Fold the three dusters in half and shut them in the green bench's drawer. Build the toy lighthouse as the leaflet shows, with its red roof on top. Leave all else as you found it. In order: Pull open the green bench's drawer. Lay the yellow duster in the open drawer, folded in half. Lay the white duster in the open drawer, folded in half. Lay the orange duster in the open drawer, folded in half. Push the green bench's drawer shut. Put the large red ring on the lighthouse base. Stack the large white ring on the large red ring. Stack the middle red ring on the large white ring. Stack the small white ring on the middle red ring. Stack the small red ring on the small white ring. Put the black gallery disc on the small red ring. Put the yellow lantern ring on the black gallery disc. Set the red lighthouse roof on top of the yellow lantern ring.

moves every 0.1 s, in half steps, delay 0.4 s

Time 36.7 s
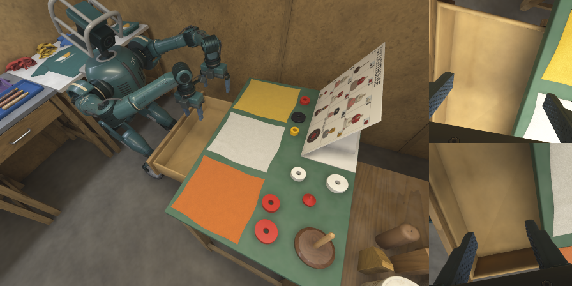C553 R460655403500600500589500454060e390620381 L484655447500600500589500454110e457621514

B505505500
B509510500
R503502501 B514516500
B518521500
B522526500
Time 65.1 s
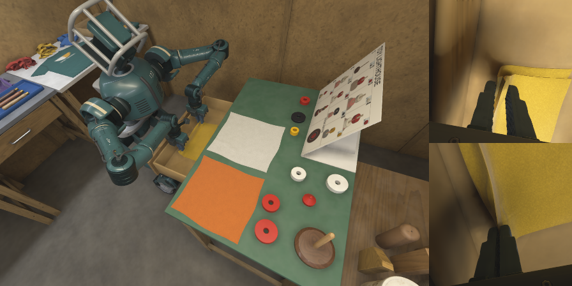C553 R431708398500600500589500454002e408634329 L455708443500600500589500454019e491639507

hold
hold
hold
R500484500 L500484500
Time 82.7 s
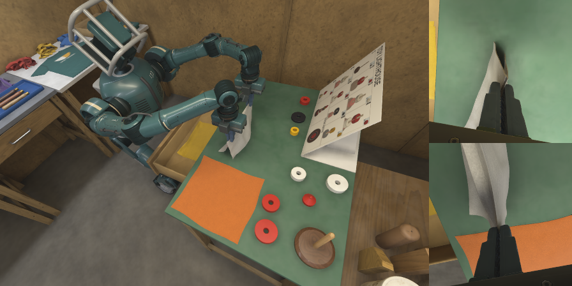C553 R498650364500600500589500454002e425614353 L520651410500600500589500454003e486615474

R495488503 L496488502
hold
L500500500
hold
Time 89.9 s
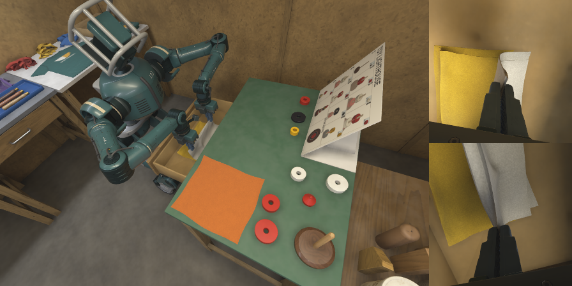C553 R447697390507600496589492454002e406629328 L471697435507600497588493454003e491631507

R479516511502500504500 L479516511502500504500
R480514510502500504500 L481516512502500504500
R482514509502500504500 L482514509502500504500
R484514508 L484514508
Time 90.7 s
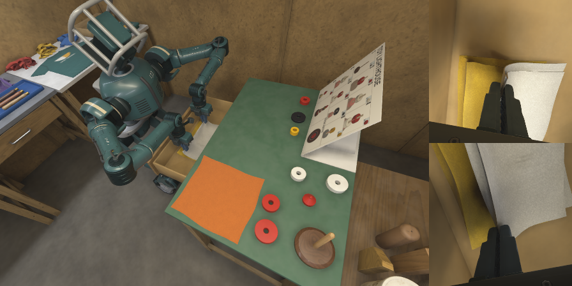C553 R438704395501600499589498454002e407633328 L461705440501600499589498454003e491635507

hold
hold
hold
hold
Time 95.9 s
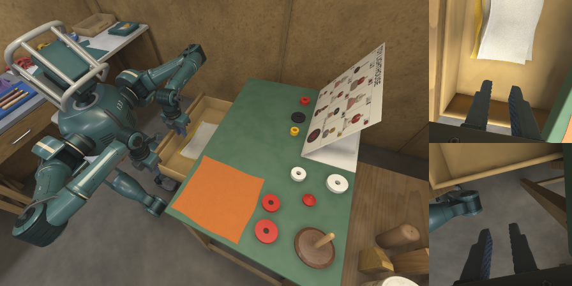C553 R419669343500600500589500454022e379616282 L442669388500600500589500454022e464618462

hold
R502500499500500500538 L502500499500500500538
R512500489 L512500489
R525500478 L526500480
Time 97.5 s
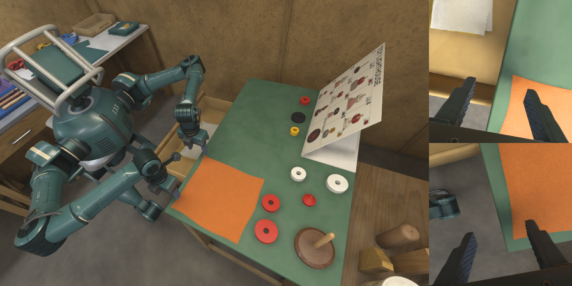C553 R441669320500600500589500454060e379620277 L464668365499600500589501454060e463620441

R556510460 L557510457
R552518465 L553516464
R548524471 L549522468
R544526475 L543526474
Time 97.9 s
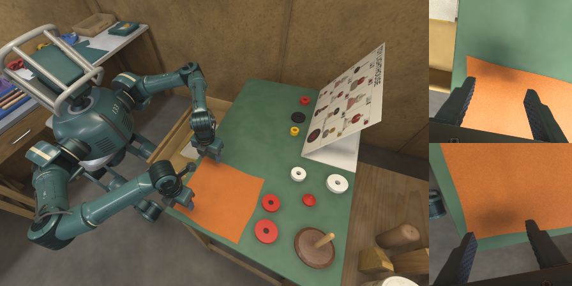C553 R454669310500600500589500454060e384621281 L478669354500600500589500454060e462621429

R537524481 L536526479
R528522485 L530524484
R516514492 L518514491
hold
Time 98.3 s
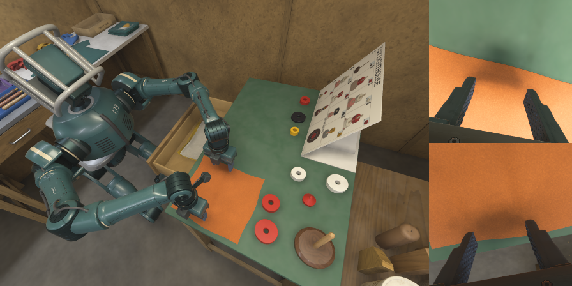C553 R465673303500600500589500454060e391624286 L489673347500600500589500454060e460624417

R502500499 L502498499
hold
hold
hold
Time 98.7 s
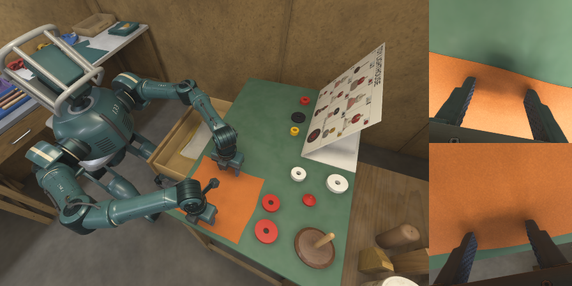C553 R470676300500600500589500454060e395627290 L494677344500600500589500454060e458627410

hold
R500504500 L500504500
R500506500 L500506500
R500510500 L500510500
R499510498 L500510500
R499510498 L500510500
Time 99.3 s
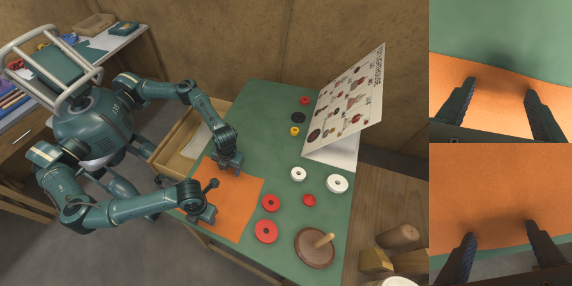C553 R470676300500600500589500454060e395627291 L494676344500600500589500454060e458627410

R500508500 L500510500
R500510500
hold
hold
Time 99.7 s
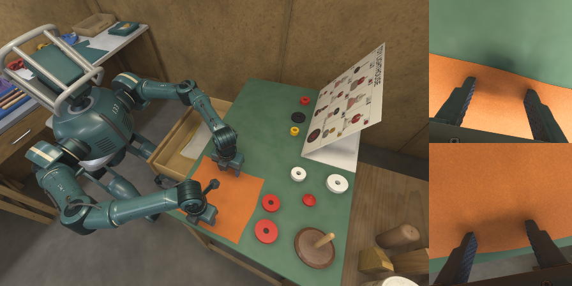C553 R470678300500600500589499454060e395628290 L494678344500600500589500454060e458628410

R500510500500500500497 L500510500500500500497
L500510500500500500496
hold
R501510497500500500497 L502510499500500500497
hold
R503510496499500498497 L502510499500500500497
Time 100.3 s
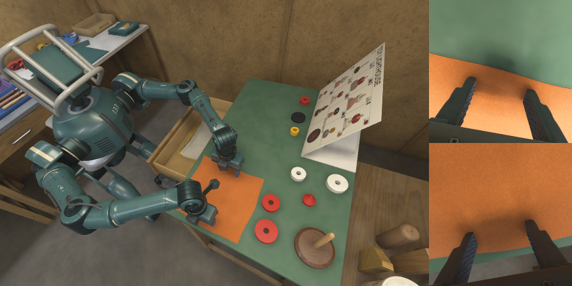C553 R470678300500600500589500454060e395628290 L494678344501600500589499454058e458628410

hold
R504510498500500500497 L504510498500500500497
hold
R504510498499500498497 L502510499500500500497
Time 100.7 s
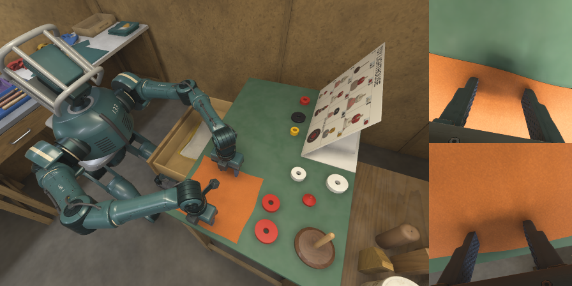C553 R470678300500600500589500454055e395628290 L494678344501600500589499454054e459628410

hold
R503510496500500500497 L502510499500500500497
hold
R504510498499500498497 L502510499500500500497
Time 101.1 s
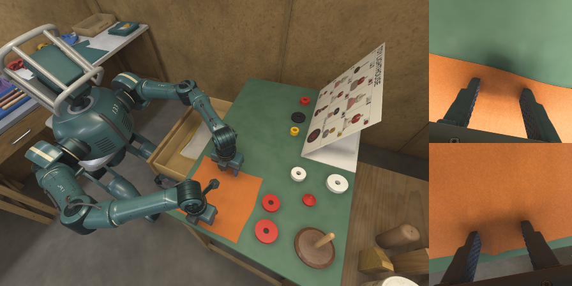C553 R469678300500600500589500454050e395628290 L494678344501600500589499454050e458628410

hold
R504510498500500500497 L504510498500500500497
hold
R503510496500500500497 L502510499500500500497
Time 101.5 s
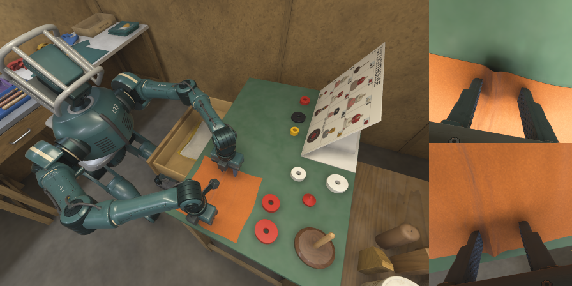C553 R470678300500600500589500454045e395628290 L494678344501600500589499454045e459628410

hold
R502510499499500498497 L502510499500500500497
hold
R504510498500500500497 L502510499500500500497
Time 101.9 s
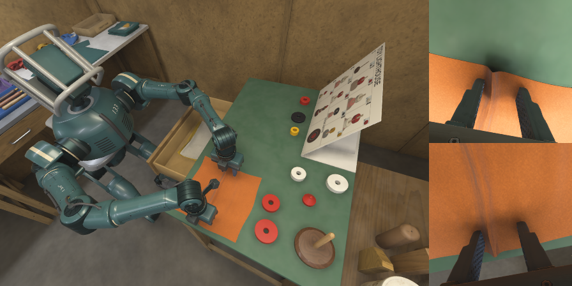C553 R470678300500600500589500454041e395628290 L494678344501600500589499454040e458628410

hold
R503510496500500500497 L502510499500500500497
hold
R501510497499500498497 L504510500500500500497
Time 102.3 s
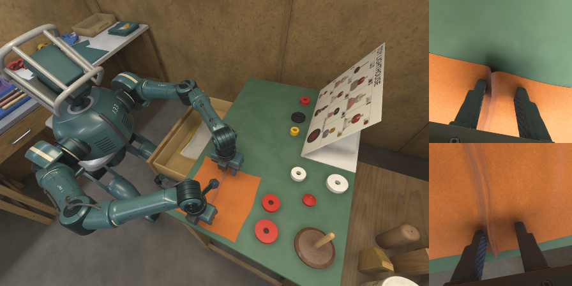C553 R470678300501600500589499454036e395628290 L494678344501600500589499454035e459628410

hold
R504510498500500500497 L502510499500500500497
hold
R504510498500500500497 L502510499501500502497
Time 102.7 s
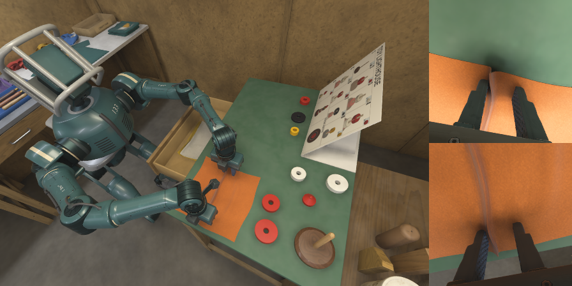C553 R470678300500600500589500454031e395628290 L494678344501600500589499454031e459628410

hold
R503510496500500500497 L502510499500500500497
hold
R502510499499500498497 L501510502500500500497
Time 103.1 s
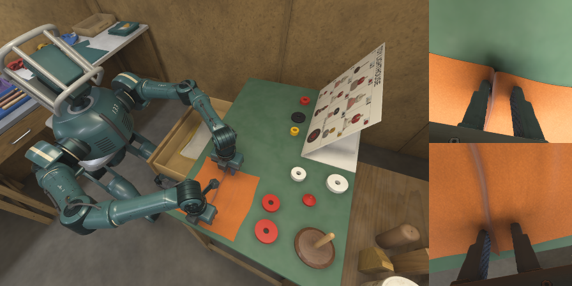C553 R469678300500600500589500454026e395628290 L494678344501600500589499454026e459628411

hold
R502510499500500500497 L500512500501500502497
hold
R503510496500500500497
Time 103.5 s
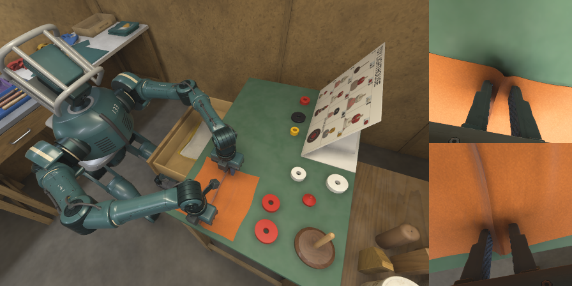C553 R470678300500600500589500454022e395628290 L494678344501600499589499454021e459628410

hold
R503510496500500500497
hold
R503510496500500500497
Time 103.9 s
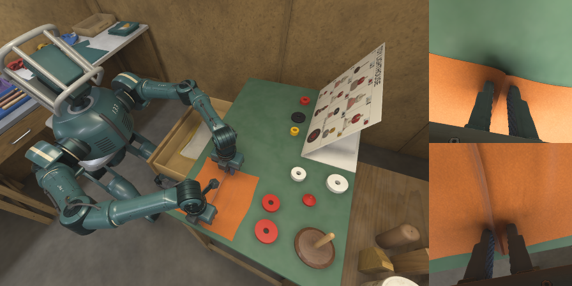C553 R469678300500600500589500454017e395628290 L494678344501600499589498454018e459628411

hold
R501510497500502500497
hold
R501510497498500501497
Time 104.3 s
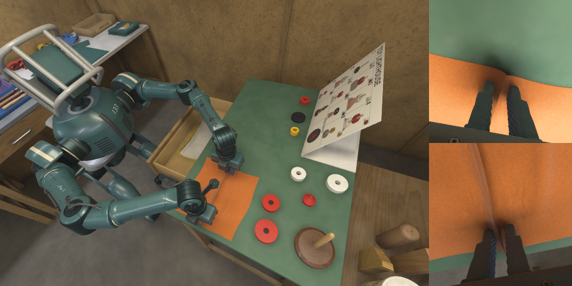C553 R470678300500600500589500454013e395628290 L494678344501600499589498454018e459628411

hold
R501510497500500500500
hold
hold
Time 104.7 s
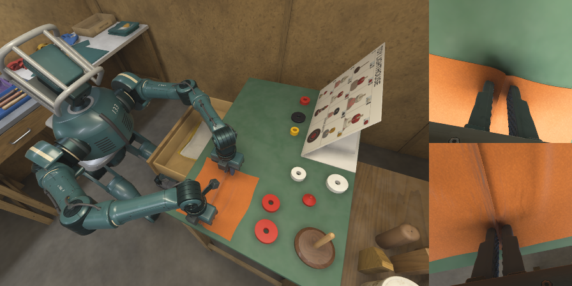C553 R470678300501600500589500454006e395628290 L494678344501600499589498454018e459628411

L500512500501500502494
hold
L499512503503500501496
hold
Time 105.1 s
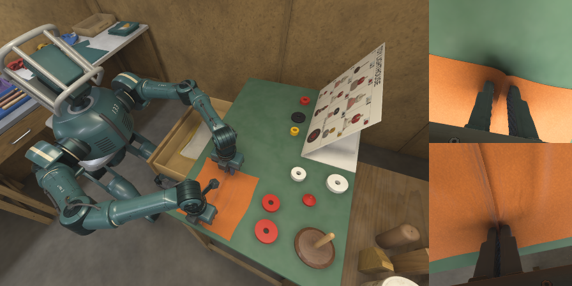C553 R470678300501600500589499454003e395628290 L494678344501600499589498454018e459628411

L499512503504500503497
hold
L499514503502502504497
hold
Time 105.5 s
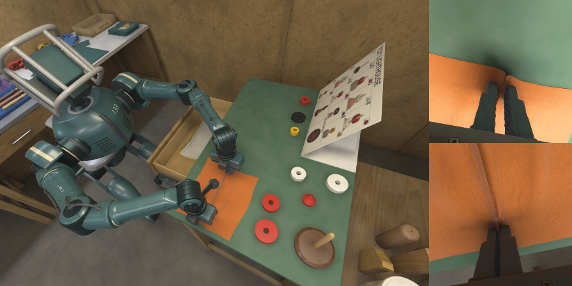C553 R470678300501600500589499454003e395628290 L494677344501600499589498455011e459628411

L497514504503500501500
hold
L497514504504500503497
hold
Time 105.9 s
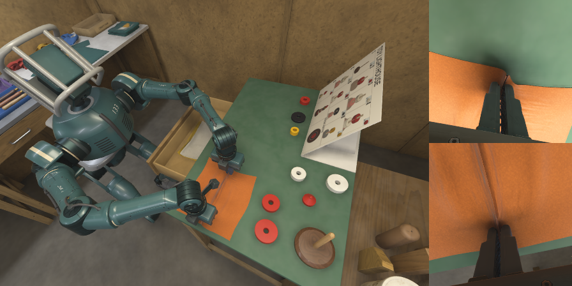C553 R470678300501600500589499454003e395628290 L494677344501600499589498454003e458628410

hold
R501500497 L497504504502500504504
R501490497 L497494504
R501478497 L499482503503500501500e495484498
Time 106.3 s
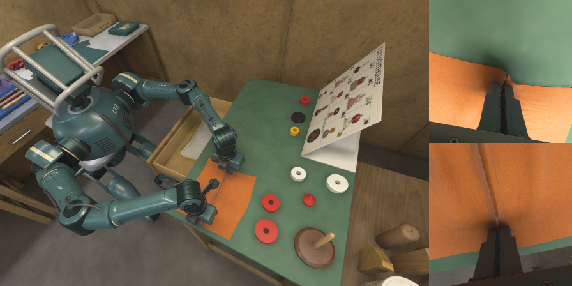C553 R470678300501600500589499454003e395628290 L494677344502600499589498454003e459628410

R499468498 L501470502
R499466498 L501464502
R499464498 L501464502
R500460500 L501460502
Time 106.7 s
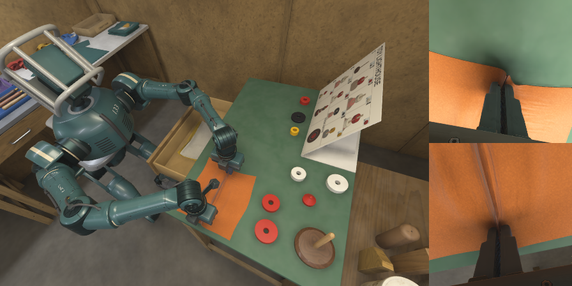C553 R470678300501600500589500454003e395628290 L494677344500600499589499454003e458628410

R498458501 L499458503
R496456502 L496456505
R494456501 L494456505
R492456502 L491456505
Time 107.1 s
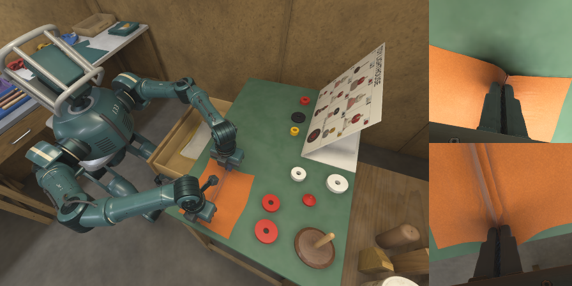C553 R470670300501600500589499454003e395624291 L494670344500600500589500454003e457624409

R488458504 L489456505
R487458505 L486460507
R488460506 L485460510
R488462506 L487462509e496474509
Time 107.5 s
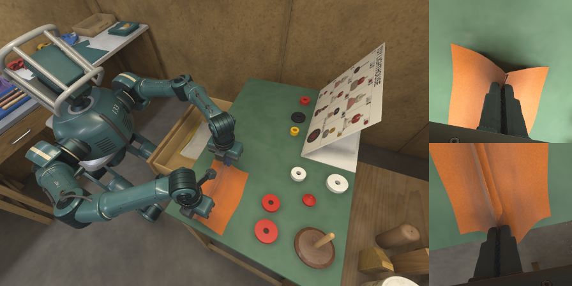C553 R469661301501600500589499454003e395620293 L493661345500600500589500454003e456620409

R488464506 L487464509
R487468505 L488468508
R488472504 L490472507
R490476503 L489476505
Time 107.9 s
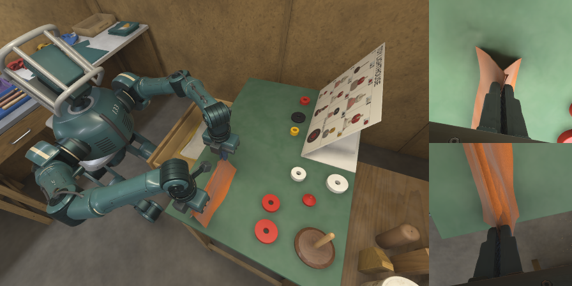C553 R467652302501600500589499454003e394616293 L490652346501600500589499454003e455616410

R493480504 L492480506
R496488502 L496488505
hold
hold
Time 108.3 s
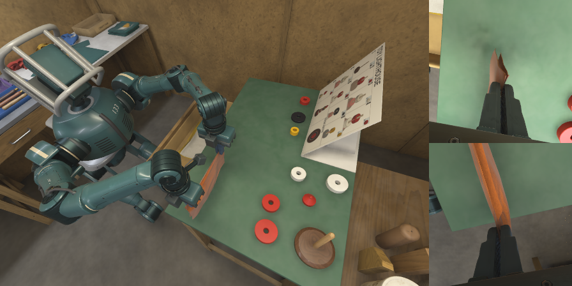C553 R464645303501600500589499454003e392612293 L488645347500600500589500454003e454611411

hold
hold
hold
hold
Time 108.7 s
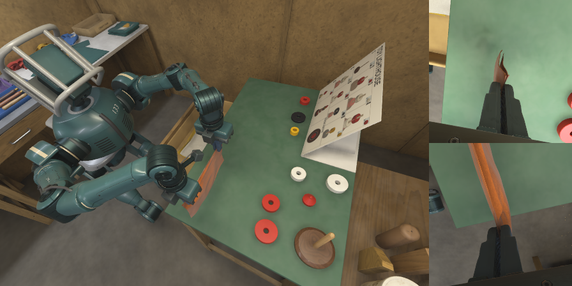C553 R463642303501600500589499454003e392611294 L486642348500600500589500454003e454610412

hold
hold
hold
hold
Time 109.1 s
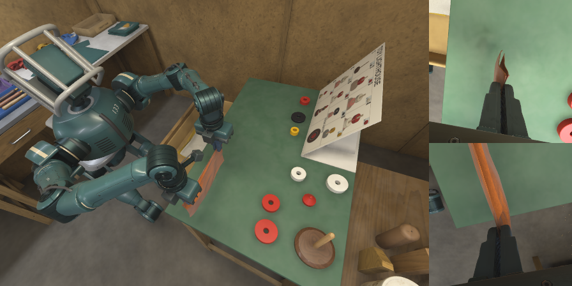C553 R463642303501600500589499454003e392611294 L486642348500600500589500454003e454610412

hold
hold
hold
hold
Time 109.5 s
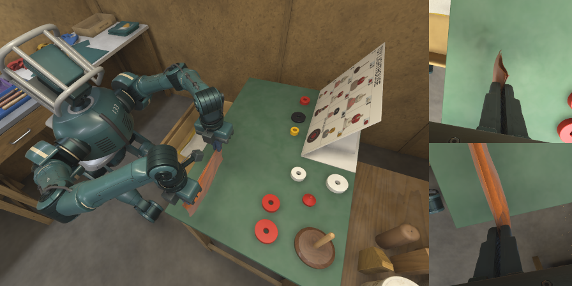C553 R463642303501600500589499454003e392611294 L486642348500600500589500454003e454610412

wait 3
B499501500
B495505500
B491511500
L501500502 B487517500
R500500500 B484521500
B481525500
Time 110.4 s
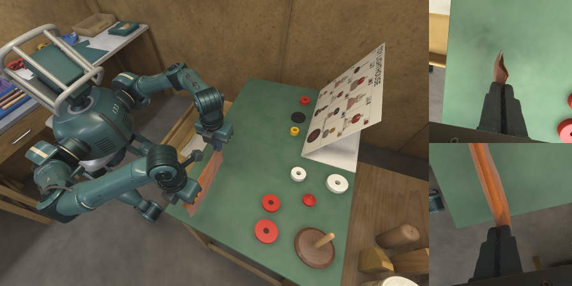C553 R463642304501600500589500454003e392611294 L486642348500600500589500454003e454610412

B478529500
B475532500
B473535500
B472536500
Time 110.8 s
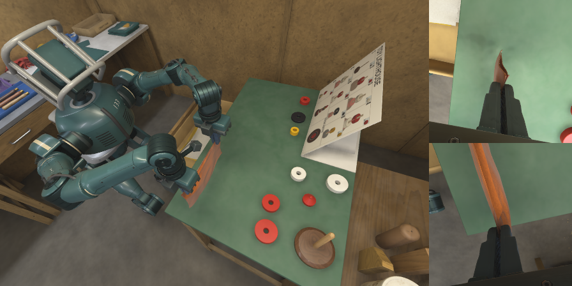C553 R461642313501600500589500454003e391611302 L485642358500600500589500454003e452610420

B471537500
B471538500
B471538500
B472537500
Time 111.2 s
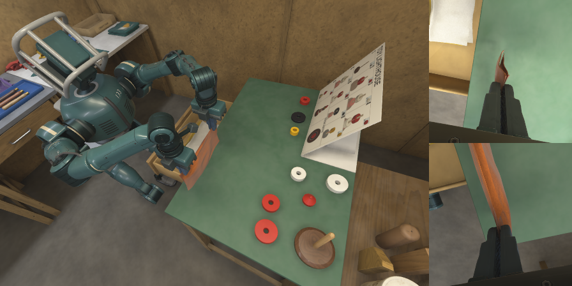C553 R458642330501600500589499454003e387611318 L481642375500600500589500454003e449610436

B473536500
B474533500
B476530500
B479526500
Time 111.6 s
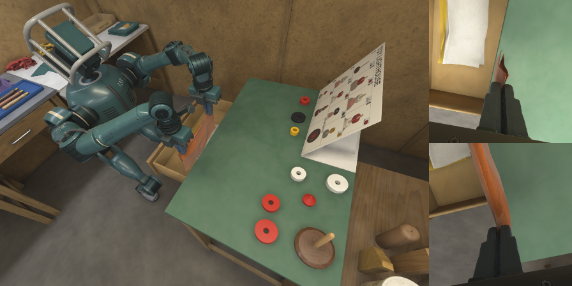C553 R455642348501600500589499454003e384611338 L478642392500600500589500454003e446610456

B483523499
B486518500
B490514500
B493509500
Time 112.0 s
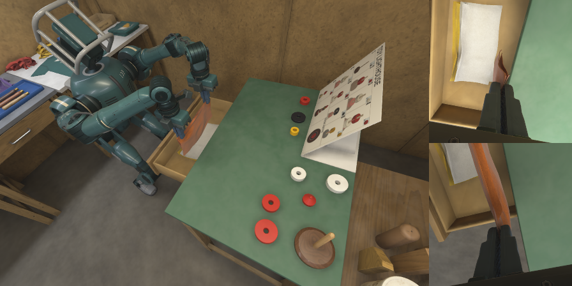C553 R451642367501600500589499454003e381611356 L474642412500600500589500454003e442610474

hold
hold
hold
hold
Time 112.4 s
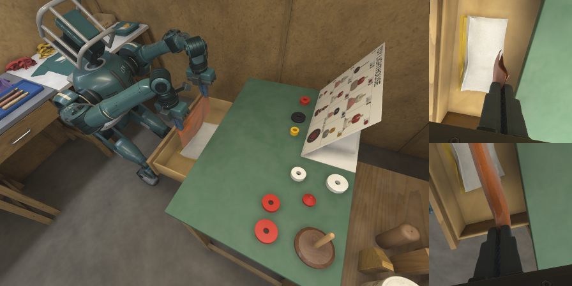C553 R450642375501600500589499454003e379611366 L473642420500600500589500454003e441610484

hold
hold
R500500500500500500500 L500500500
hold
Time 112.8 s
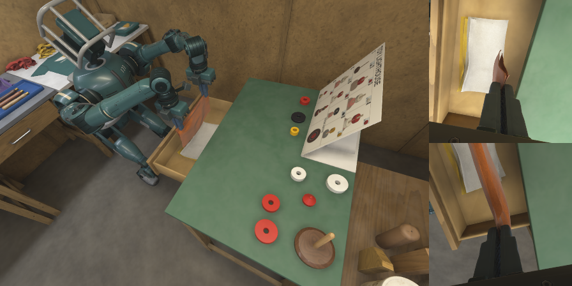C553 R450642376501600500589499454003e378611367 L473642421500600500589500454003e440610485

hold
R505506502 L505506502
R513512504499500498500 L513512507499500498500
R521520510496500497500 L522520511498500496500
R524522512495500496500 L526522511497500495500
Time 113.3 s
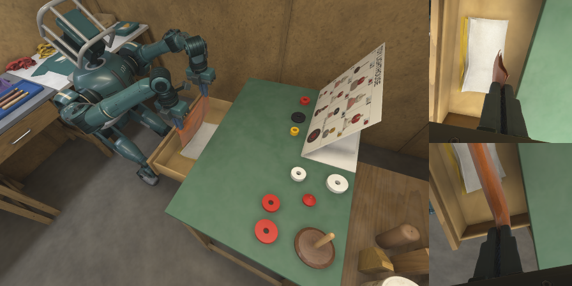C553 R450642377501600500589499454003e378611367 L473642421500600500589500454003e440610485

R529526512497500495500 L530526514497500495500
R531530513497500495500 L532528515497500495500
R532534515495500496500 L532532515497500495500
R531536513495500494500 L530536514497500495500
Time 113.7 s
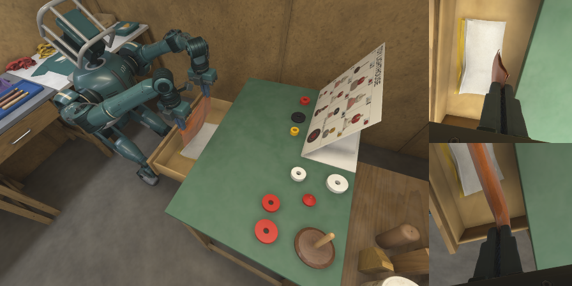C553 R452644378502600500589498454003e380611368 L475644422501600499589498454003e441611487

R525538510496500493500 L526540511496500493500
R520544508496500493500 L520544508496500493500
R515546503496500493500 L513544504496500493500
R509546500496500493500 L510546502496500493500e510514520
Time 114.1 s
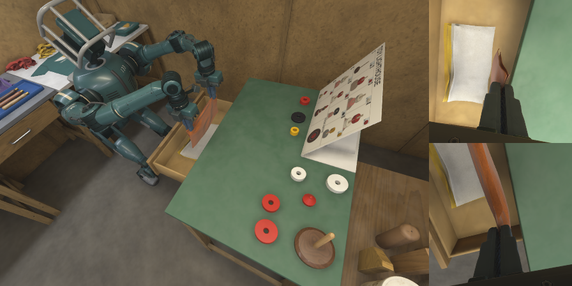C553 R458649380505600498589495454003e383614372 L481649425505600497589495454003e444614490

R505544497497500495500 L506544499497500495500
R503542496497500495500 L504540498497500495500
R504536498497500495500 L504536498497500495500
R502530499497500495500 L502530499
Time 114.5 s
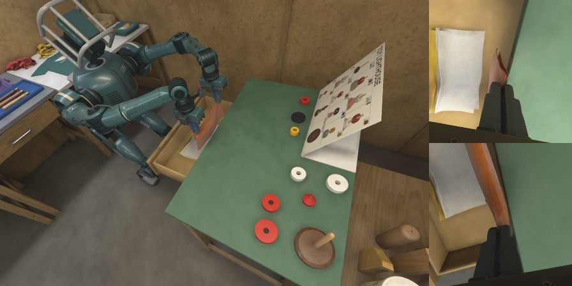C553 R463659382510599495588489454003e385618371 L486659427510599495588489454003e447619495

R501520497 L503520501498500496500
R501510497
L500500500
hold
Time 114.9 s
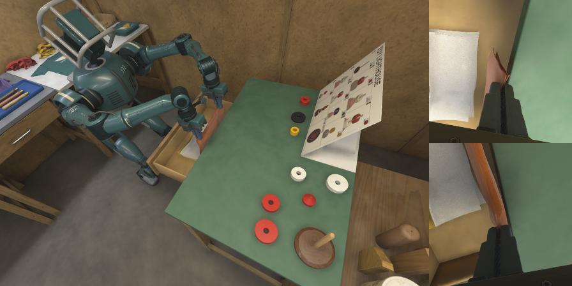C553 R464667382514599493588485455003e384622368 L487667426513599493588485454003e448622498

hold
hold
hold
hold
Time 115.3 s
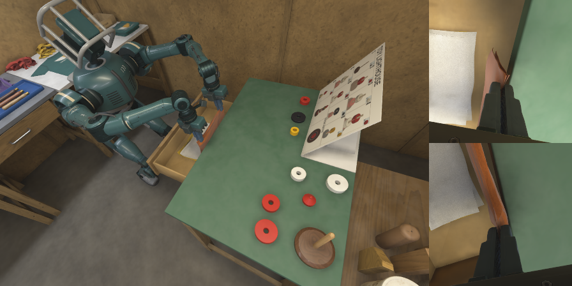C553 R464670382515599492587483455003e383623367 L487670426515598492587482455003e449623499

hold
hold
hold
R500506500 L501506502
R500514500 L501514502
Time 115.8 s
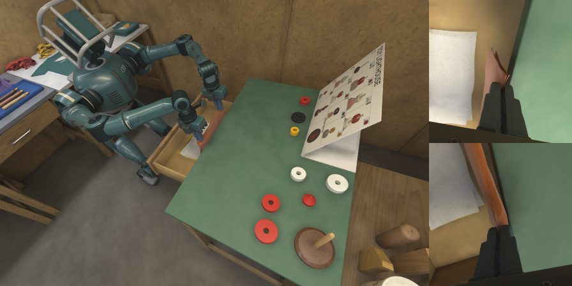C553 R464670382515599492587483455003e383623367 L487670426515598492587482455003e449623499

R500520500 L500520500
R499520498 L500520500
R501522497 L500522500
R502524499 L503524501
R502524499 L503526501
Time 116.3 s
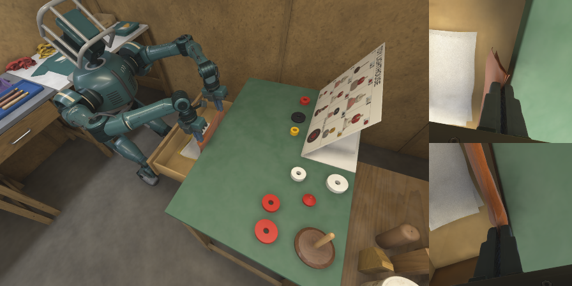C553 R464672382515599492588483455003e383624367 L487672426515598492587482455003e449624500

R500526500 L500526500
R498528501 L498528501
R496530502 L496528502
R493528504 L493528504501500502500
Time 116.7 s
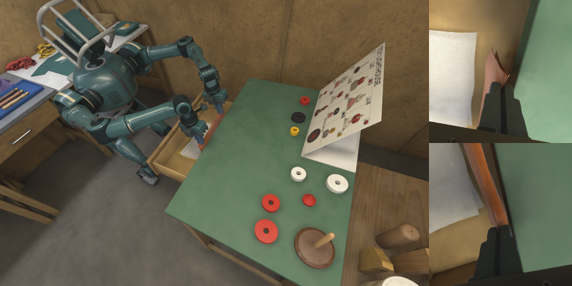C553 R464676382515599492587483455003e383626366 L487676426515598492587482455003e450626500

R488526504501500502500 L489526505e502506508
R483524506502500504500 L484524508502500504500e502502508
R479522511502500504500 L479522511502500504500
R475522513502500504500 L476524515502500504500
